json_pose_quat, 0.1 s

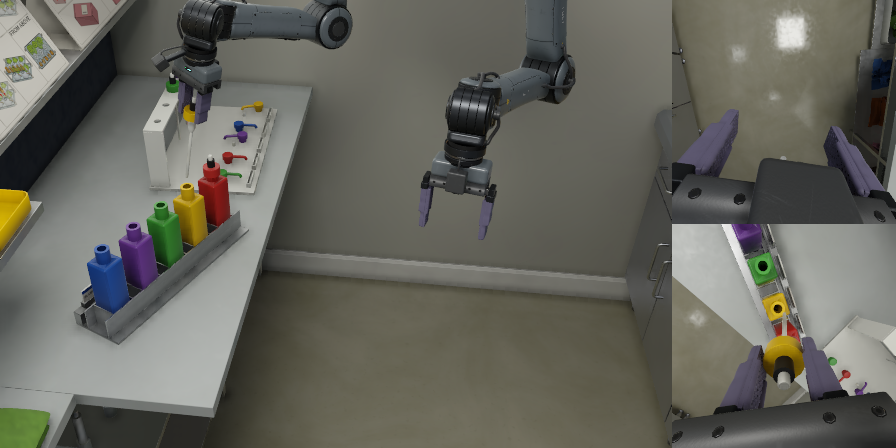R 448 -260 379, 11 -15 -98, 9 -98 16, 39. L 343 352 359, 16 7 -98, 42 -91 0, 94. Base. Camera 1275 989 1183, -57 -57 -60, -71 70 1
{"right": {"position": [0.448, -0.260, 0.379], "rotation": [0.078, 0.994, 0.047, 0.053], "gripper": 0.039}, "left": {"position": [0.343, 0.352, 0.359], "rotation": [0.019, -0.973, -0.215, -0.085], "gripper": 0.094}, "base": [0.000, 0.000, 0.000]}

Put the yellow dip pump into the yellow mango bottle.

{"right": {"position": [0.453, -0.251, 0.376], "rotation": [0.079, 0.991, 0.091, 0.054], "gripper": 0.000}, "left": {"rotation": [0.019, -0.973, -0.215, -0.084]}}
